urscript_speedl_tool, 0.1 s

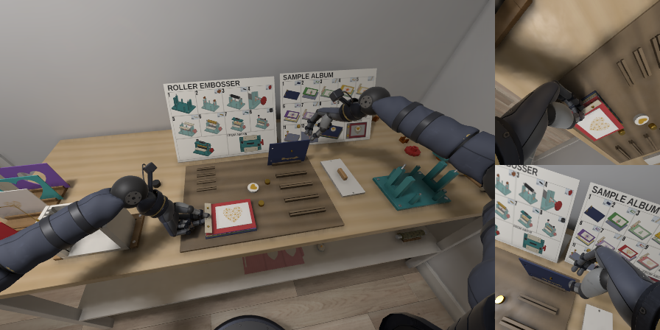R 229 430 573, -40 91 -8, -16 1 99, 18, tips 15 30 125, 24 63 125, 6 63 126, -10 41 66, -21 40 59. L -131 532 302, 91 40 15, 39 -92 9, 0, tips 15 -40 124, 23 -52 126, 6 -52 124, -10 -43 56, -22 -41 51. Base. Head -10 46. Camera 574, 0 72 70, 100 0 0

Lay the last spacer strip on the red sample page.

speedl(in_tool([0.000, 0.000, 0.000, 0.00, 0.00, 0.00]), a=5) # right
rq_move(208) # right
set_thumb([0.000, 0.000, 0.000]) # right
set_index([0.000, 0.000, 0.000]) # right
set_middle([0.000, 0.000, 0.000]) # right
set_ring([0.000, 0.000, 0.000]) # right
set_little([0.000, 0.000, 0.000]) # right
speedl(in_tool([0.000, 0.000, 0.000, 0.00, 0.00, 0.00]), a=5) # left
rq_move(255) # left
set_thumb([0.000, 0.000, 0.000]) # left
set_index([0.000, 0.000, 0.000]) # left
set_middle([0.000, 0.000, 0.000]) # left
set_ring([0.000, 0.000, 0.000]) # left
set_little([0.000, 0.000, 0.000]) # left
set_base([0.000, 0.000, 0.00])
set_head([0.00, 0.00])
